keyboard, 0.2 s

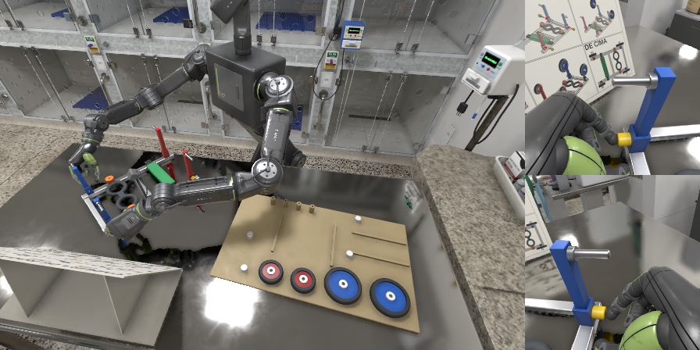R -620 688 689, 40 73 -55, -80 -1 -60, 13, tips 15 27 124, 16 66 125, 6 44 74, -10 40 66, -21 39 60. L -443 690 500, -53 74 43, 62 -1 79, 12, tips 15 -27 124, 15 -66 125, 7 -43 74, -10 -40 66, -21 -39 59. Base. Camera 725, 1 69 73, 100 -1 0

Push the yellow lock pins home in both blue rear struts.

R> d1 s1 L> a1 r1 w1 x1 index 0 1 0
